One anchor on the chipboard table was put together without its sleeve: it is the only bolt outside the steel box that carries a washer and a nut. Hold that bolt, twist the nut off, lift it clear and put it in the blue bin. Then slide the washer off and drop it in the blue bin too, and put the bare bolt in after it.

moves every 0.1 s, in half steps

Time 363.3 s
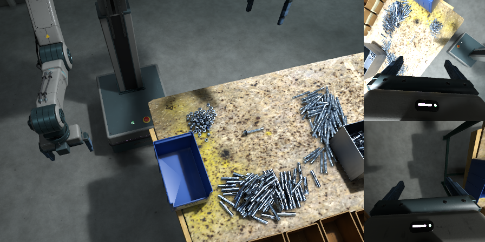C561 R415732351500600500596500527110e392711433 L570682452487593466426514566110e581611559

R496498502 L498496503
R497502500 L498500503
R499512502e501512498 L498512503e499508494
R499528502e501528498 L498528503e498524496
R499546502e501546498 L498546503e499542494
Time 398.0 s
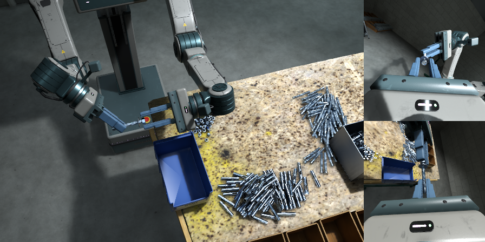C561 R464682347573559466517436425008e406718423 L476680352404507473474444578023e508712448

L499496504457504488500
L499496504415506474500
L499496504380508464500
L498498503366510459500
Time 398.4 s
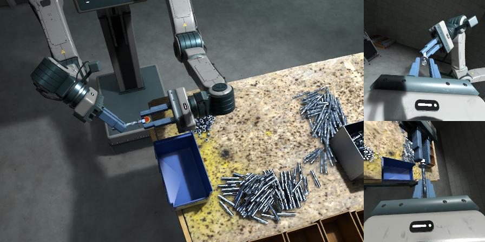C561 R464682347573559466517436425008e406718423 L476680352404507473472486595023e508712448

L498498503362510458500
L498496503360510457500
L499496504360510457500
L499496504360510457500
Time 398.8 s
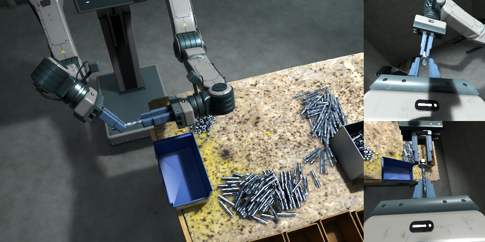C561 R464682347573559466517436425008e406718423 L476680352404507473483561577023e508712448

L499498504360510457500
L500498503359510456500
L499498502359510456500
L499496502359512456500
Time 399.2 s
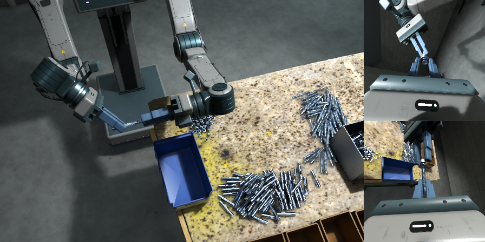C561 R464682347573559466517436425008e406718423 L476680352404507473501598521023e508712448

L498496503360512457500
L498496503360512457500
L499498504359510458500
L499498504359510458500
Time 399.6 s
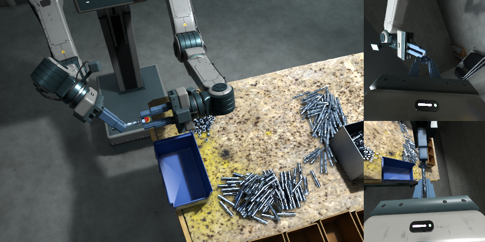C561 R464682347573559466516436425008e406718423 L476680352404507473521582447023e508711448

L499498504359510458500
L499496504360510457500
L498496503360510457500
L498496503360510457500
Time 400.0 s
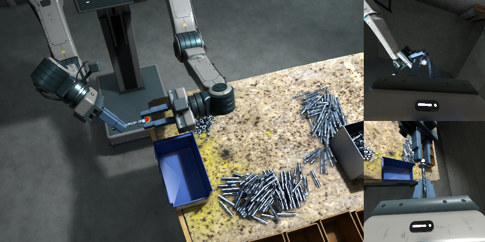C561 R464682347573559466517436425008e406718423 L476680352404507473527507404023e508712448

L498496503359510456500
L499496502358510457500
L500496503359510458500
L500498503359510458500
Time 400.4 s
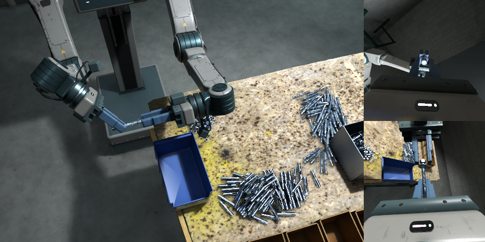C561 R464682347573559466516436425008e406718423 L476680352404507473515432428023e508711448

L499498504360510457500
L499498504366508459500
L498496503403506470500
L498496503443504483500
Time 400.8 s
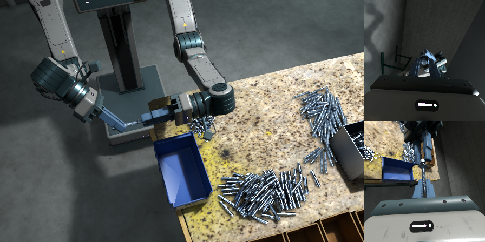C561 R464682347573559466517436425008e406718423 L476680352404507473497401485023e508712448

hold
L498496503492500497477
hold
L499498504500500500500
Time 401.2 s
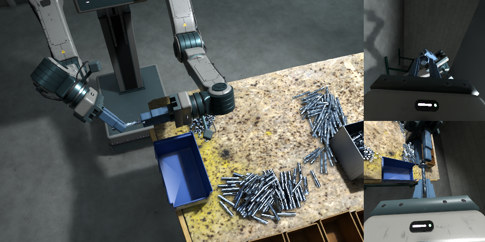C561 R464682347573559466517436425008e406718423 L476680352404507473495401491023e508712448

hold
hold
hold
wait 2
L500496503542498514500
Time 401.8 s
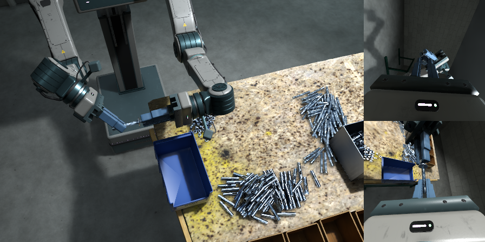C561 R464682347573559466516436425008e406718423 L476680352404507473495401490015e508712448

L500496503585494526500
L500496503620492536500
L499496504632490540500
L499496504635488542500
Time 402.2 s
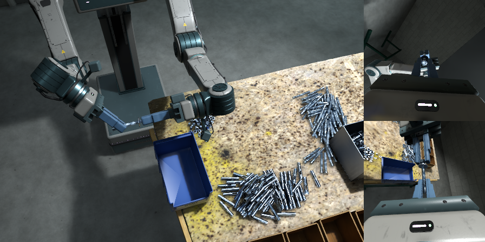C561 R464682347573559466516436425008e406718423 L476680352404507473510420441015e508711448

L499496504638488542500
L499496502640488543500
L499496502640490543500
L500496503640490543500
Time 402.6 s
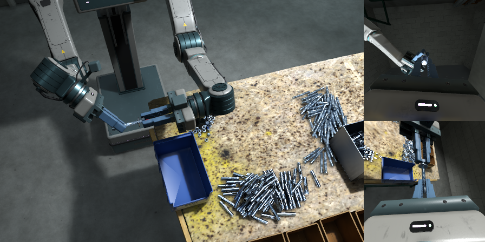C561 R464682347574559466516436425008e406718423 L476680352404507473526486404015e508711448

L500496503640490543500
L500496503640488543500
L500496503640488543500
L499496504640488543500
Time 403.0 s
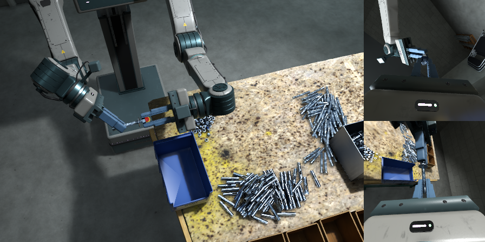C561 R464682347574558466516436425008e406718423 L476680352404507474524569432015e509711448

L499496504641488542500
L499496502641488542500
L499496502641490542500
L499496502640490543500
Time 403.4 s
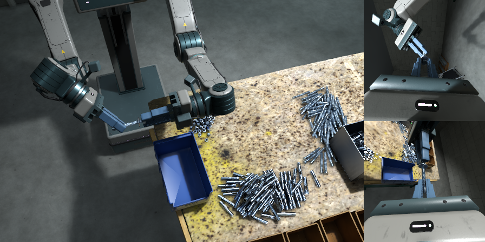C561 R464682347574558466516436425008e406718423 L476680352404507474507600502015e509711448

L499496504640488543500
L499496504640488543500
L499496504640488543500
L500496503640490543500
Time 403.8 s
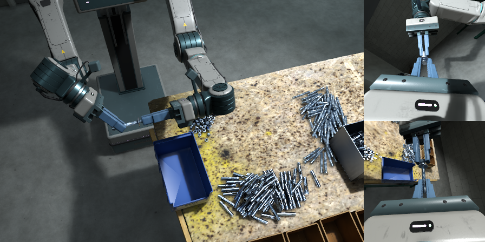C561 R464682347574559466516436425008e406718423 L476680352404507473486569571015e508711448

L500496503640490543500
L500496503640490543500
L500496503640488543500
L500496503641488542500
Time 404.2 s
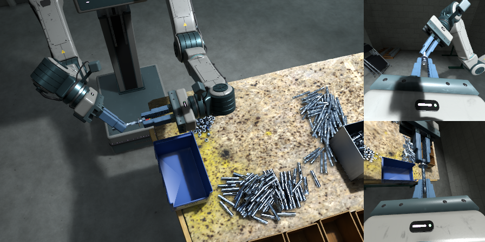C561 R464682347574558466516436425008e406718423 L476680352404507474473496596015e509711448

L499496502634488541510
L498496503597492530508
hold
L498496503524498508500
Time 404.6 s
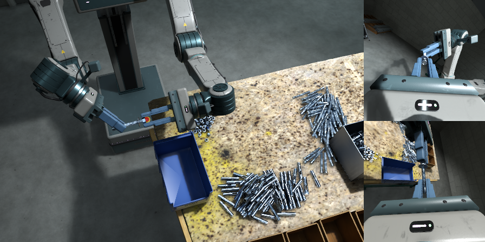C561 R464682347574558466516436425008e406718423 L476680352404507474474447581015e509711448

hold
hold
L500498503
hold
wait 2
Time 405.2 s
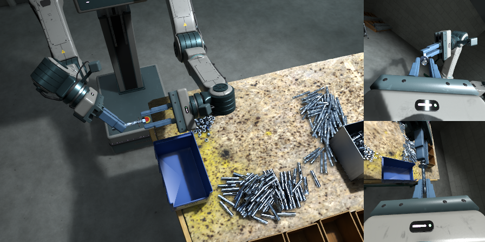C561 R464682347573559466517436425008e406718423 L476680352404507474474444579023e509711448

L498498503456502485500
L498498503413506473500
L498498503380508464500
L499496504366510459500
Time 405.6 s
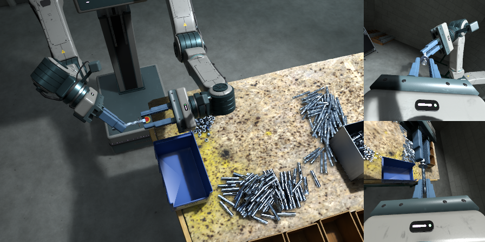C561 R464682347573559466517436425008e406718423 L476680352404507473472468591023e509711448

L499496504362510458500
L499496504360510457500
L499496504359510458500
L499498504360510457500
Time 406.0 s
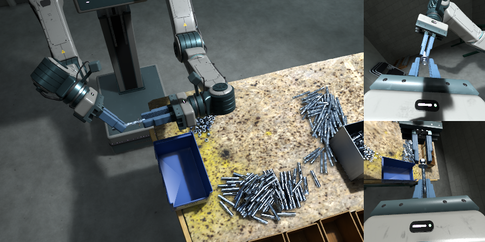C561 R464682347573559466517436425008e406718423 L476680352404507473481553583023e509712448

L498498503360510457500
L498496503360510457500
L498496503360512457500
L498496503360512457500
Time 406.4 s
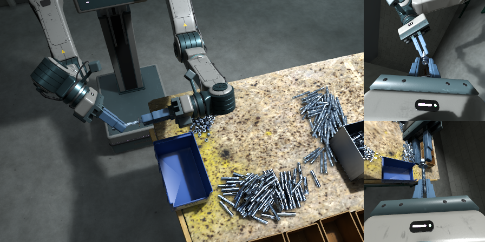C561 R464682347573559466517436425008e406718423 L476680352404507473501598522023e509712448

L499496504359510456500
L499498504358510457500
L500498503359510458500
L500498503360510457500
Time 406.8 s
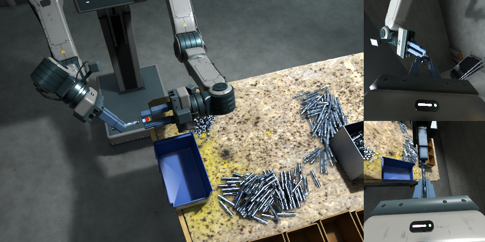C561 R464682347573559466517436425008e406718423 L476680352404507473521582447023e509712448

L499496502360510457500
L498496503360510457500
L498496503360510457500
L498496503360510457500
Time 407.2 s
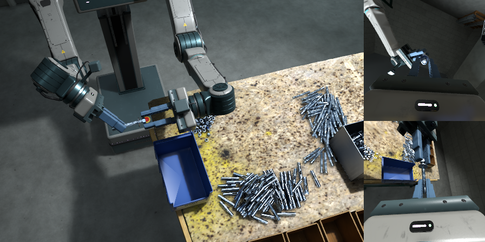C561 R464682347573559466517436425008e406718423 L476680352404507473528517405023e509712448

L499498504358510457500
L499498504358510457500
L499498504359510458500
L500496503360510457500
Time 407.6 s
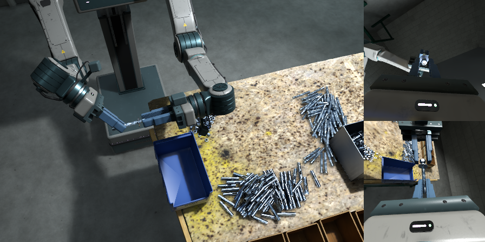C561 R464682347573559466517436425008e406718423 L476680352404507473518440422023e509712448

L499496502360510457500
L498496503366510459500
L498496503403506470500
L498496503443504483500
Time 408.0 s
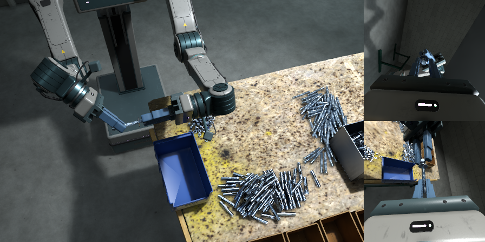C561 R464682347573559466517436425008e406718423 L476680352404507473498402481023e509711448

hold
L499498504492500497477
hold
hold
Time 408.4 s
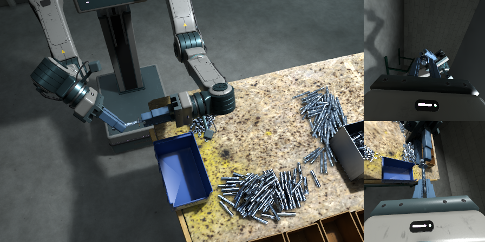C561 R464682347573559466516436425008e406718423 L476680352404507473495401491016e509712448

hold
hold
hold
L499496502542498514500
L499496502584494527500
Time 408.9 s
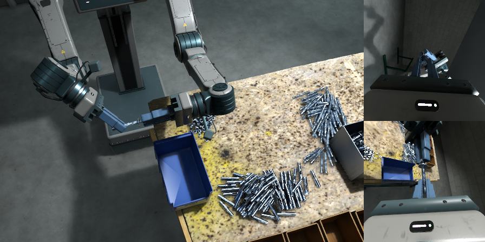C561 R464682347573559466516436425008e406718423 L476680352404507473498402481015e509712448

L500496503619492538500
L499496504632490540500
L499496504636490541500
L499496504638490542500
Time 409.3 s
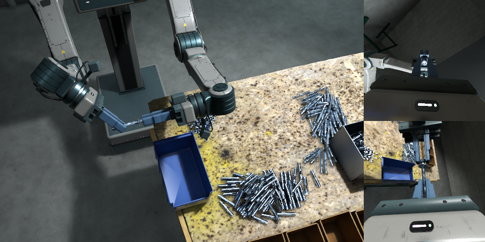C561 R464682347573559466516436425008e406718423 L476680352404507473515433428015e509712448

L499496504640488543500
L499496502640488543500
L499496502640488543500
L499496502640490543500
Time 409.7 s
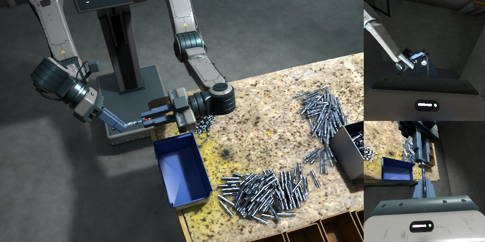C561 R464682347573559466516436425008e406718423 L476680352404507473527506404015e509712448

L500496503640490543500
L500496503640490543500
L500496503641488542500
L500496503641488542500
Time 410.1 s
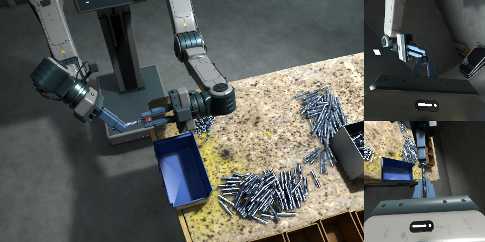C561 R464682347574558466516436425008e406718423 L476680352404507474522576439015e509711448

L499496504641488542500
L498496503640488543500
L498498503640488543500
L499496502640488543500
